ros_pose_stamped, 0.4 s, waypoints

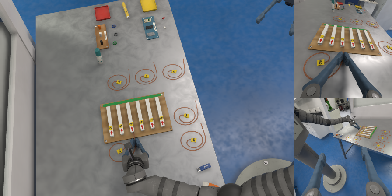R 349 -306 286, 17 89 -43, 98 -21 -6, 124. L 729 273 19, 43 -73 -53, -86 -51 0, 0. Camera 340 752 1326, 28 -45 -85, -91 -42 -8
right_pose: {position: {x: 0.3495, y: -0.3063, z: 0.2856}, orientation: {x: -0.667, y: -0.518, z: -0.400, w: 0.356}}
right_gripper: {position: 0.1240}
left_pose: {position: {x: 0.7293, y: 0.2726, z: 0.0187}, orientation: {x: 0.761, y: -0.432, z: 0.421, w: 0.240}}
left_gripper: {position: 0.0000}

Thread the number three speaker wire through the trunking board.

right_pose: {position: {x: 0.3494, y: -0.3063, z: 0.2857}, orientation: {x: -0.667, y: -0.518, z: -0.400, w: 0.356}}
left_pose: {position: {x: 0.7490, y: 0.2508, z: 0.0249}, orientation: {x: 0.835, y: -0.317, z: 0.419, w: 0.162}}
